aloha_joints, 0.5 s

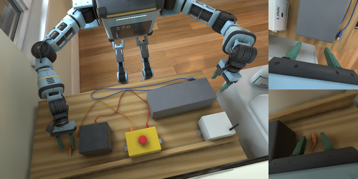R joints 109 51 -92 67 -118 32 33, 753 -433 39, 76 0 -66, -1 -100 0, 46. L joints 107 49 -60 75 -96 102 -63, 596 375 126, 2 -15 -99, -100 -7 -1, 72. Torso joints 361. Base. Camera 989 -84 869, -51 3 -86, 16 98 -6
[1.862, 0.864, -1.043, 1.316, -1.681, 1.783, -1.093, 0.66, 1.904, 0.886, -1.611, 1.176, -2.051, 0.557, 0.584, 0.42, 0.361, 0.000, 0.000, 0.000]

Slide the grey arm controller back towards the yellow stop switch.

[1.788, 0.864, -1.056, 1.357, -1.701, 1.707, -1.057, 0.66, 1.904, 0.886, -1.611, 1.175, -2.051, 0.557, 0.584, 0.42, 0.361, 0.000, 0.000, 0.000]
